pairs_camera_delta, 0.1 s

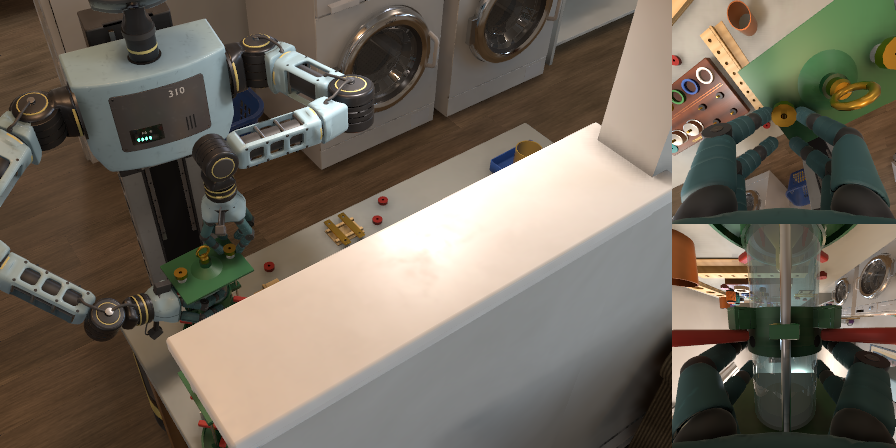R -258 133 1544, 79 -21 57, -57 -58 58, 67, tips 19 -41 130, 19 43 131, -19 39 131, -19 -37 131. L -213 35 1520, 2 70 72, -100 4 -2, 20, tips 19 18 131, 19 -18 131, -19 -14 129, -19 14 129. Base. Camera 1343, -2 -70 -71

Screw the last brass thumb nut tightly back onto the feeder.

R: position x=+0 y=-1 z=+0 rotation rx=+0.0 ry=+0.0 rz=-0.1 grip=-15 thumb thumb_x=-1 thumb_y=+32 thumb_z=-7 index index_x=+7 index_y=-50 index_z=-17 middle middle_x=+7 middle_y=-47 middle_z=-18 ring ring_x=+7 ring_y=+45 ring_z=-17 | L: position x=+11 y=+1 z=-2 rotation rx=+0.6 ry=+23.2 rz=+24.2 grip=-16 thumb thumb_x=+0 thumb_y=-15 thumb_z=-7 index index_x=+0 index_y=+22 index_z=-10 middle middle_x=+0 middle_y=+17 middle_z=-9 ring ring_x=+0 ring_y=-18 ring_z=-9 | base forward=+0 left=+0 turn_left=+0.0
